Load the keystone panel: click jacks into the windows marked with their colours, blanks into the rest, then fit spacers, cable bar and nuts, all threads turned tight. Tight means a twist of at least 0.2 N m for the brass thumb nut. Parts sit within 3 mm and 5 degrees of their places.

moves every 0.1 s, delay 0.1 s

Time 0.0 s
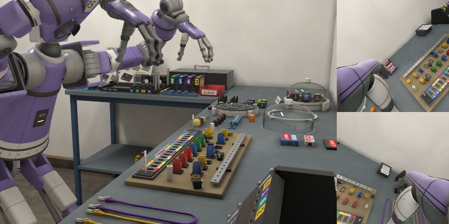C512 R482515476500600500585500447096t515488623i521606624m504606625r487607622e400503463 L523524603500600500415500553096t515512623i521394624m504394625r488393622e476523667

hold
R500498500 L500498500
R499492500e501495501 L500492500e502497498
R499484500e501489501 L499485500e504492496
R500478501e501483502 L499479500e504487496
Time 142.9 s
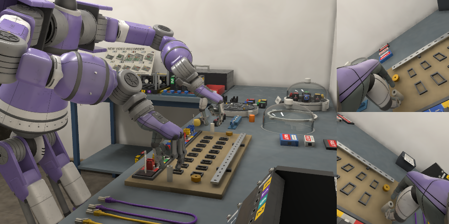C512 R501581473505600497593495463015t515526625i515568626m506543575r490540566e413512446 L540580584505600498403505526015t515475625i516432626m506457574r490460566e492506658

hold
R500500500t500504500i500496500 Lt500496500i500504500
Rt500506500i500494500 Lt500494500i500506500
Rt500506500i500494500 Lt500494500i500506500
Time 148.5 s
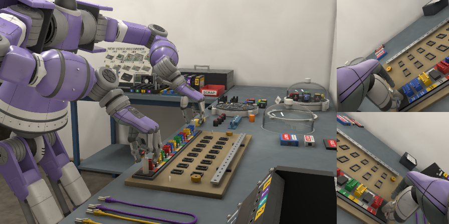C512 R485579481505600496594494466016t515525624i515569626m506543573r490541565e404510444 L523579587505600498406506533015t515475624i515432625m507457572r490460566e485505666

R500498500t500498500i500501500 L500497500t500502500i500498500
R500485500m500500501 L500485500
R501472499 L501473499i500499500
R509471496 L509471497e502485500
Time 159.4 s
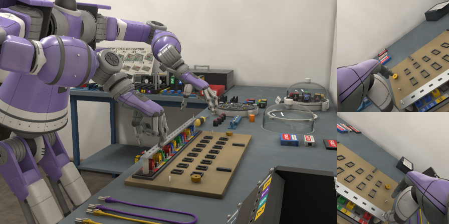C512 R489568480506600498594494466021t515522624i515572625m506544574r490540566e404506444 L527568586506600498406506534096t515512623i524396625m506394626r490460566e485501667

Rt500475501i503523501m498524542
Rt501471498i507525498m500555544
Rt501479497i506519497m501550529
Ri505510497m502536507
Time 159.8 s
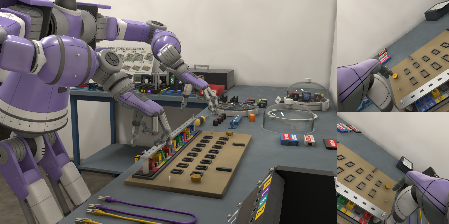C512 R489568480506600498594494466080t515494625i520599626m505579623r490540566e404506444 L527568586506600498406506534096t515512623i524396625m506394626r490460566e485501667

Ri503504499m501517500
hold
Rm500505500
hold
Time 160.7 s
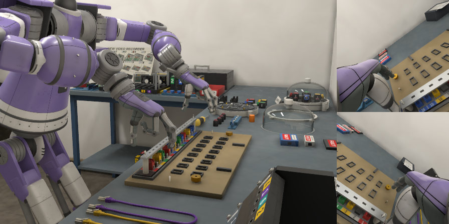C512 R489568480506600498595494470082t515500624i524597626m506598625r490540566e403506444 L527568586506600498406506534088t515506624i524405626m506401625r490460566e485501667

R507498498500489500500t500514500i500489500m500488500 L505500498500502500500i500512500m500513500
R508498498500487500500t500515500i500488500m500488500e501493500 L506499498500502500500t500497498i500510500m500512500
R511499497500483501500t500511500i500489500m500488500 L508499498500502500500t500492499i500511500m500512500
R513499496500480501500t500502500i500488500m500488500 L510499497500502500500t500490500i500512500m500512500
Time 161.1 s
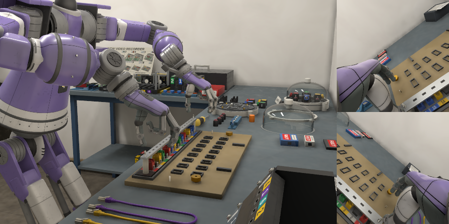C512 R492567479506600499599494486051t515517624i524583626m506583625r490540566e403504443 L529568585505600498407506536063t515496625i524418626m506417625r490460566e485501666

R515500495501476500500t500501500i500495500m500495500 L512499497500503500500t500489500i500505500m500505500
R516499495500473500500t500502500i500494500m500495500 L513498497500504500500t500489500i500505500m500505500
R518499495500472500500 L516498495500504500500t500490500e506495494
R519500494500471500500 L519499494500505500500t500497499i500505499m500505499
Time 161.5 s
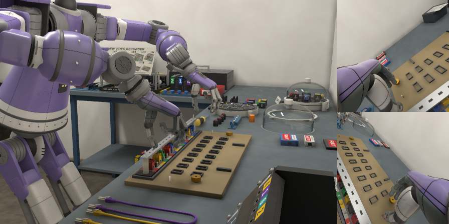C512 R499567477505600501598495521036t515521624i524573626m506573625r490540566e406502444 L534567584505600498409506540041t515483625i524428626m506427625r490460566e487500665

R521500494500469500500t500499500 L522500493500506500500t500499500i500501500m500501500
R521500495500467500500t500501500 L525500493500507500500t500498500i500501500m500501500
R522500495500465499500 L526501493500507500500t500501500i500499500m501499500
R521502495500467499500t500501500 L525504493500506500500t500498500i500499500
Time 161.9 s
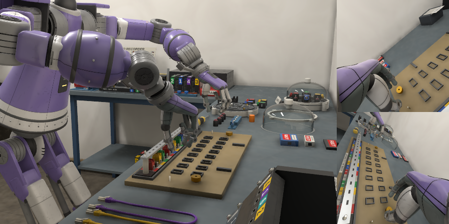C512 R508567475503600503578496563032t515523624i524570626m506570625r490540566e418504446 L544567581505600498413505548033t515479624i524431626m506431625r490460566e491499660

R519505495500469500500 L522508494500505500500
R517510495500473500500 L519512495500505500500t500498500
R511517497499483500500 L512518497e507504489
R504523498499494500500 L504522499e504506493
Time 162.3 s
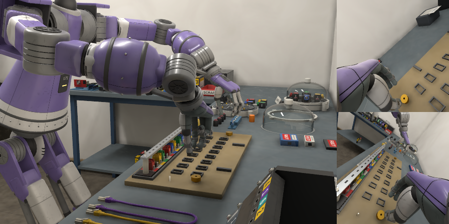C512 R516569473502600505541494591031t515524624i524570626m506570625r490540566e437510455 L553570578504600497417505556032t515477624i524430625m507430625r490460566e495500655

R499527498 L500522500
R499525499e503509505 L499521499
R500517500e502505503 L500515500
Re500502501
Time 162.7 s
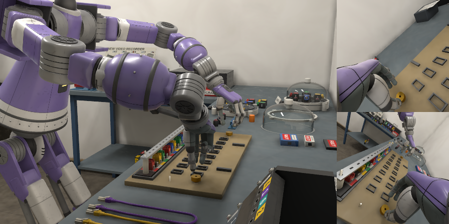C512 R517580473502600505536495593031t515524624i524570626m506570625r490540566e442515460 L554580577504600497417505556032t515477624i524430625m507430625r490460566e496503652

R500501500 L500500500
L500500500500501500500
hold
hold
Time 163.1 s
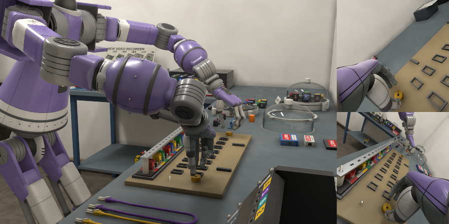C512 R517581473502600505537495593031t515524624i524570626m506570625r490540566e442515460 L554582578504600497418505557032t515477624i524430625m507430625r490460566e496504651

R500506499 L500506500500500499500
R500513498500500499500 L500513500
R500514499 L500514500
R500510500t500503500i500497500m500497500 L500510500t500498500i500503500m500502500
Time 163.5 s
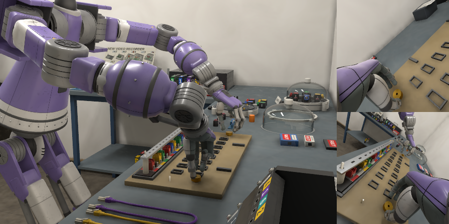C512 R517584472502600505537495593031t515524624i524570626m506570625r490540566e442517461 L554584578505600497418506557032t515477624i524430625m507430625r490460566e496506651

R500505500t500505500i500494500m500495500 L500505500499499500500t500495500i500505500m500505500
Li500505500
Rt500505500i500494500m500495500 L500500501500500500500t500496500i500506500m500505500
Rt500504500i500494500m500495500 Lt500496500i500506500m500505500
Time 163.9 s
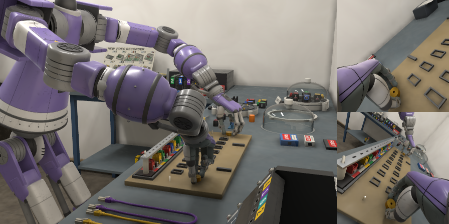C512 R517587472502600505537495593023t515528624i524565626m506566625r490540566e443518462 L555587578505600496417506556024t515473624i524434626m507434625r490460566e496508650

Rt500499500i500498500m500495500 Lt500496500i500506500m500505500
Rt500499500i500500499m500495500 Lt500501500i500500499m500505500
Rt500503499i499497499m500499500 Lt500496499i499503499m499501499
Rt501511498i499494499m500498499r500500499 Lt501488497i499506498m499503498r500500498
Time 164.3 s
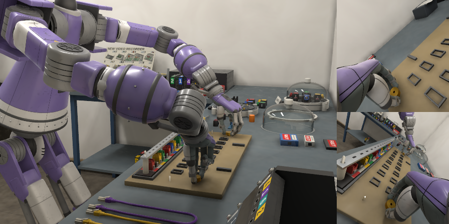C512 R517587472502600505537495593020t515527625i524562626m506561626r490540566e443518462 L555587578505600497418506556019t515473625i524438626m507438626r490460566e496507651

Rt501516496i499491498m500496498r500500497 Lt501483495i499508498m499505497r500500497
R500498500 L500498500t501487496i499507498m500504498r500500497
R500486500m500495497r500500497 L500486500i499508498m500505498r500500497
R499471500500498500500t502514496i498491497r500500497 L498472500500498500500t501488497r500500497
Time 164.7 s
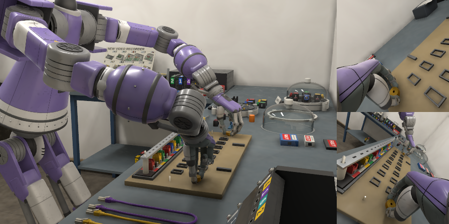C512 R517587472502600505537495593016t514530624i525561626m506561626r490540564e443518462 L554587578505600497418506556017t515470624i524438626m506438625r490460563e496507651

R493461502500487500500m500494497e501479494 L487464502500487500500r500500497e494485512
R487461504500476500500r500500497 L475463506500474500500t501487497r500500497
R483473505500467500500t503515496i498491497r500501497 L466473510500464500500t502486496i498509497m500506498r500499497
R481487506500461501500t503517495i498490497m500494498 L460485511500457500500t502484496
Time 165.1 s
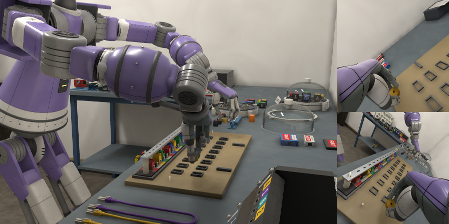C512 R514572473502600505519495598016t514530624i524561626m506561625r490540561e443511459 L549573579505600498408506539017t515471624i525439626m506439625r490460560e494502655

R479495507500456501500t503519494i498489496m499493497r500501498 L457493512500454500500t502483495i498510497m500507498r500499498e509506485
R477499507500453501500r500501498e518495515 L458498511501455500500m500507497r500499498e513507477
R474500508500450501500e513494511 L461500510501459500500e513510475
R474500508500449501500t502518495r500501499e507494506 L469500508501467501500r500499499
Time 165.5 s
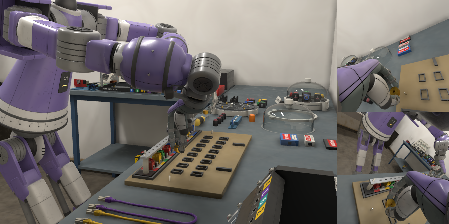C512 R505569476499600505457495590015t515530624i525561626m506560625r490541557e450509465 L531568584506600501403506475016t515470624i524439626m506439625r490458557e496505651

R474501508500450501500e502495501 L482501505501481501500
R476500508500451501500e499489498 L493501502
R477499507500454500500e497483495
R479500507500459501500e498481496
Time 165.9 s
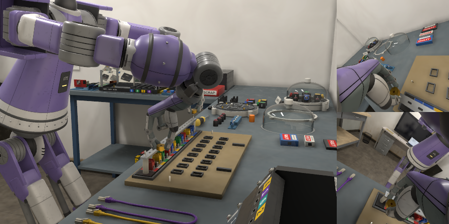C512 R494568479496600502407496536015t515530624i525561626m505560625r490542556e451505465 L523568587506600503416506447016t515470624i524439626m507439625r490457556e499508646

R481501506500464501500e499480497
R485501504500472501500e499483498
R491500502500484500500e500490499
R497499501500495500500e500497500
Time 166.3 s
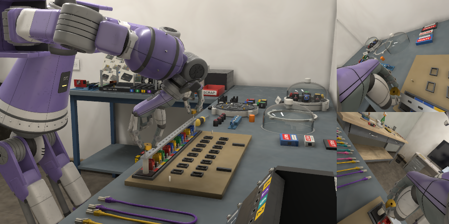C512 R486569481495600499402495483015t515530624i525561626m505560625r490542556e450497463 L523569587505600503416506447016t515470624i524439626m507439625r490457556e499508646

hold
R501500500
hold
R500500501498500499500 L500501500498499499500
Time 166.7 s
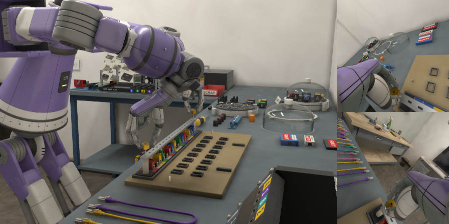C512 R485569481495600499402495478015t515530624i525561626m505560625r490542556e450496463 L523569587505600503416506447016t515470624i524439626m507439625r490457556e499508646

R499501501496500498500 L500502501496499498500t503483494i498510496r500499500
R500502501497500498500 L500502501497500499500
R500502500 L500502500
R500503500i497489496m501494498r500501499 L501503500
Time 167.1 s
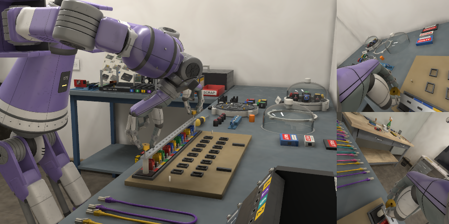C512 R485569482497600495402496479015t515530624i525561626m505560625r490542556e450496463 L523569587507600500416505446016t515470624i525439625m507439625r490457556e498508647

R500504500 L500504500
R500504500 L500504500
R500504500 L500504500
L500503500
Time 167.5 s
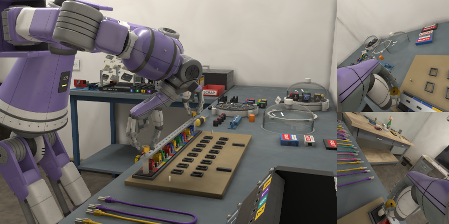C512 R485571482498600495402497479016t515530625i524561626m506561625r490543556e450497463 L523571587507600499416505446016t516470624i525439625m507439625r490457556e498509647

hold
hold
hold
R501502500502500501500 L500501499502500501500
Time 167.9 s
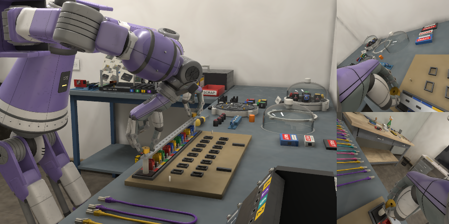C512 R485571482498600495402497479016t515530625i524561626m506561625r490543556e450497464 L523572587507600499416505446016t516470624i525439625m507439625r490457556e498509647

R501503500504500503500 L499502499503500502500
R500503500 L499503499503500501500
R500502500501502500500 L500503500501502500500
R500501500500514500500 L500501500500514500500
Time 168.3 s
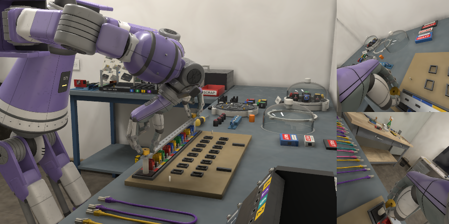C512 R485572482495600499402495479016t515530625i524561626m507561625r490543556e451498464 L523573587505600503416506447016t516470624i525439625m507439625r490457556e499510645

R500500500500528500500 L499499500500528500500
R500500500500542500500e491505492 L500500500500542500500t501483495i497511496
R500500500500551500500 L500500501500552501500
R500501500500554500500 L500499501500554500500e465483546
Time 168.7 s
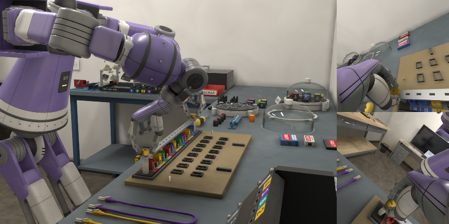C512 R485572482495600501404495528016t514530624i524562626m507561625r490543556e448500462 L523573587505600501400506493016t516470624i524439625m506439625r490457556e493507655

R499500499501553500500 L499500501499554500500
R499500499501545500500e470500480 L499500501499546501500
R499500500500538500500 L500500502499538501500e487488512
R499500500500535500500t504518494i498487496m499493497 L500500501499535500500
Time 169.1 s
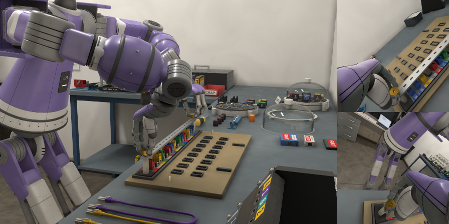C512 R485573481497600505448494585016t514530625i524561626m507561625r490543556e436502454 L522573587504600497422505563016t517470624i524438625m506439625r490457556e480501671

R499500500501531499500 L500500501500531500500
R499500500500528499500 L501500501500528500500
R499500500500525500500 L501500501500525500500t499484495
R499500500501525500500e477496492 L501500501500526500500
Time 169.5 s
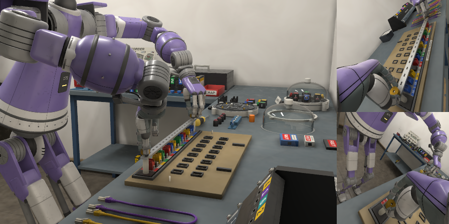C512 R485572481500600505492495600015t514530624i524560626m506561625r490543556e424502448 L522573587502600495457505590016t517470624i524438625m506439625r490457556e480496672

R499500500500527500500 L501500501500528500500
R499500500500531500500 L501500501500532500500
R499501500500535500500 L501500501501536500500
R499501499500535500500 L501499500500536500500
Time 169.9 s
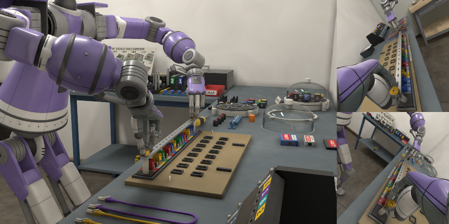C512 R485573481502600505535495593015t514530624i524560626m506561625r490543556e413500444 L523573587500600494500506600016t517469624i524438625m506439625r490457556e483497669

R499501499500533500500e478491497 L501499500500534500500
R499501500500531500500 L501499500500532500500
R499501500500530500500 L501499500501531500500t498484495
R499501500500528500500t505518494 L500499500501529500500
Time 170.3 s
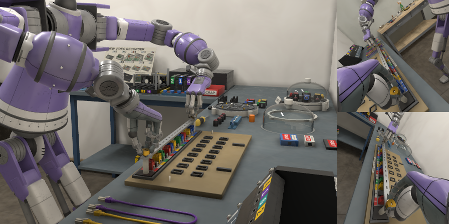C512 R485573482504600504575495566015t514531624i525561626m506561625r490543556e402497443 L523573587498600494548506588016t517469624i524438625m506439625r490457556e491500660

R499501500500527500500 L500499500501528500500e516501476
R499501500500527500500 L500499500501527500500
R499501500500527500500 L501499500500527500500
R499501501500530501500 L501499500500531500500e514500471
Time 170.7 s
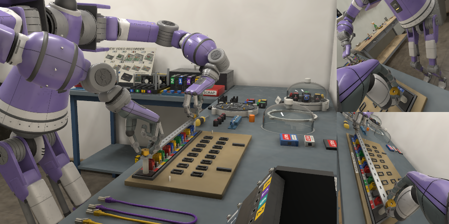C512 R485573482506600502595494530015t515531624i525561626m506561625r490543556e397497443 L523573587496600496579505561016t516469624i524438625m506439625r490457556e497501650

R499501501499535501500 L500500500501535500500
R500501501499538500500 L500500499501537500500
R500501501500544500500 L500499499501543500500e512499465
R500501501500551500500 L500499499501551499500
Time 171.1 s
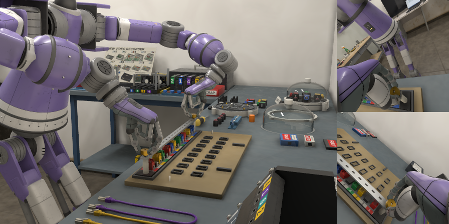C512 R485573482506600499597494478015t515531624i525561626m506561625r490543556e400500443 L523573587494600498599506512016t515470624i524438625m506439625r490457556e503502637

R500501501500556500500 L500500499501555499500e509494467
R500501501499555501500t504515496 L500500499501555500500t499485496i498511497m500506498
R500500501499550501500t502507498i499494498m500497499e553514520 L500499499501550500500t499493498i499505499m500503499
R500500501499541501500t499500500i500501500m500501500 L500499499501541499500t501500500i500499500m500499500
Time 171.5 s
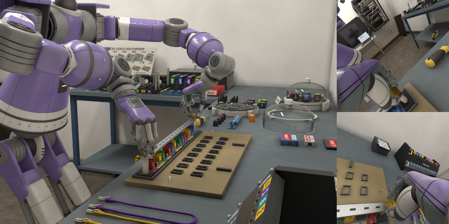C512 R485573482504600496552495415015t515531624i525561626m506561625r490543556e420507447 L523573587495600503578505437016t515470624i524438626m506439625r490457556e506500624

R500500501499525501500t500499500 L499500499501525499500t500501500
R500500501499510502500t500499500i500502500m500502500 L500500500500510500500t500502500i500499500m500499500
Rt501498500i500502500m500502500 L500500500t499502500i500498500m500498500
Rt501496500i499503500m500504500 Lt500504500i500496500m500496500
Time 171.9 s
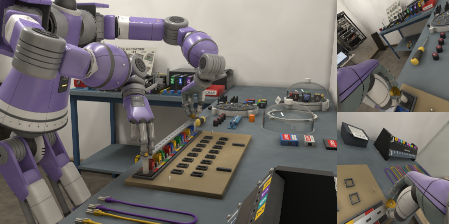C512 R485573482502600495523494403020t514529624i525564626m506564626r490543556e431510452 L523573587497600504555505417020t516472624i524436626m506437625r490457556e507498622

R500500500500500500500t501495500i499507499m500505500r500498504 Lt500503500m500496500
Rt500498500i499505499r500497506 L500500500i500497500m500496500r500501501
Rr500497507 Lr500502505
R500500500500490500500i499500500r500499506 L500500500500490500500r500503506e500499500
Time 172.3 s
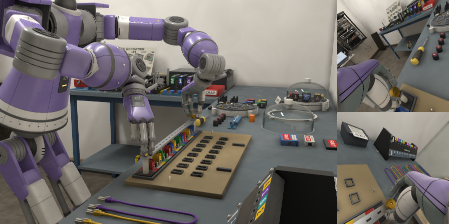C512 R485573482502600495523494403029t515525624i524569625m506569626r490541560e432510452 L523573587497600504555505417028t515475624i524432626m506432625r490457556e507498622

R500500499500476500500i500499500r500500504 L500500500500476500500r500502507
R499500499500462500500r500500503 L501500500500462500500r500501505
R499500499500451500500e452484481 L500500501500451500500r500500504e497507516
R499500500500445500500m501500500r500500501 L500500501500446500500
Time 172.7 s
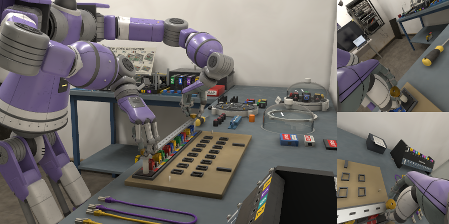C512 R485573482503600496561495421029t515525624i524569625m506569626r490540565e424508448 L523573587495600503584505447028t515475624i524431626m506431625r490460564e507500623

R498500500500444500500 L500500502500445500500
R498500499500450500500 L500500502500450500500e490502535
R500500499501455500500e469485496 L500500501499456500500
R500500499501460500500 L500500500499461500500
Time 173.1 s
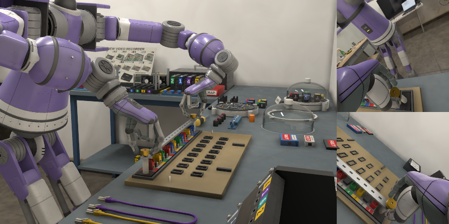C512 R484573482505600498599495487029t515525624i524569625m507569626r490540566e401501443 L523573587495600499597505522029t515475624i524431626m506431625r490460566e503502636

R501499499501465499500 L500500501500465500500
R501499499501472499500 L500499501499471500500e488496525
R500500499501474500500 L500500500499474500500
R501500498500474500500 L500500500500475500500
